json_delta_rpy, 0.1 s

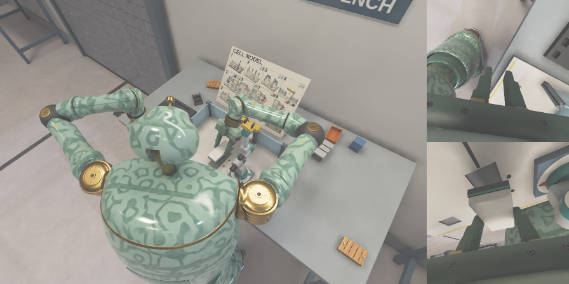R 401 -83 69, -50 29 -82, -59 -80 8, 50. L 363 215 156, 0 0 -100, 96 -26 0, 20. Base. Camera -138 -205 909, 55 16 -82, 18 -98 -7

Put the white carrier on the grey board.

{"right": {"position": {"x": 0.1, "y": 0.5, "z": -10.6}, "rotation": {"roll": 1.0, "pitch": -0.2, "yaw": 1.7}, "grip": 0.39}}
